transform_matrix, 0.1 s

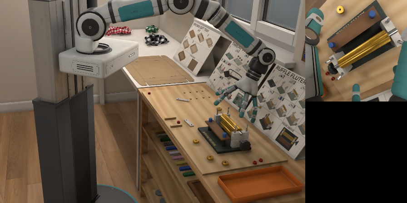R 622 179 152, -34 -25 -91, 72 56 -42, 158, tips 0 -91 147, 113 -36 129, 52 72 147, -53 73 147, -113 -36 129. Base. Camera 838 -1255 792, -35 85 -40, 92 39 3
matrix: -0.610 0.717 -0.336 0.622 0.792 0.555 -0.254 0.179 0.004 -0.421 -0.907 0.152; gripper: 0.158; thumb: 0.000 -0.091 0.147; index: 0.113 -0.036 0.129; middle: 0.052 0.072 0.147; ring: -0.053 0.073 0.147; little: -0.113 -0.036 0.129
base: 0.000 0.000 0.000

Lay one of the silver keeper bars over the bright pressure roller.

matrix: -0.610 0.717 -0.336 0.621 0.792 0.555 -0.254 0.179 0.004 -0.421 -0.907 0.151; thumb: 0.000 -0.085 0.147; index: 0.113 -0.036 0.130; middle: 0.051 0.071 0.147; ring: -0.052 0.071 0.147
